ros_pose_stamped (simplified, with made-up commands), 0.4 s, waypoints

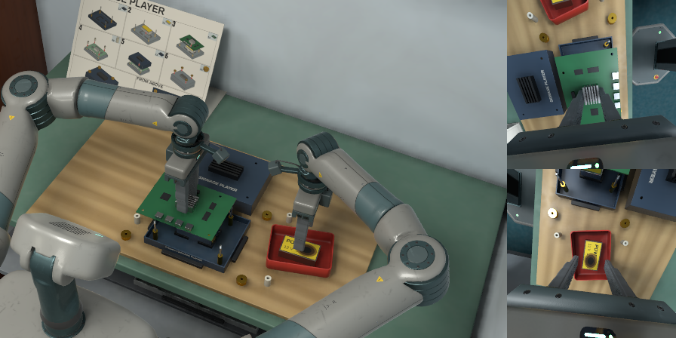R 608 -238 895, 0 0 -100, 100 9 0, 64. L 558 33 918, 0 1 -100, -100 -2 0, 36. Base. Camera -455 -482 2214, 65 23 -72, 40 -91 7
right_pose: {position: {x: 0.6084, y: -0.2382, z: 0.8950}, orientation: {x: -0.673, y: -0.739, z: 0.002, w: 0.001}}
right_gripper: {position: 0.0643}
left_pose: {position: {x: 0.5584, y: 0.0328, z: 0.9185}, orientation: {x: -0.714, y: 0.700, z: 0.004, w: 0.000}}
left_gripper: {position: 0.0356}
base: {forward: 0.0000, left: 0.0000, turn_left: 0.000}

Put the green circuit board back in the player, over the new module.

right_pose: {position: {x: 0.6083, y: -0.2384, z: 0.8949}, orientation: {x: -0.673, y: -0.739, z: 0.002, w: 0.000}}
left_pose: {position: {x: 0.5586, y: 0.0005, z: 0.9039}, orientation: {x: -0.714, y: 0.700, z: 0.000, w: -0.001}}
left_gripper: {position: 0.0253}
base: {forward: -0.0001, left: -0.0001, turn_left: 0.000}
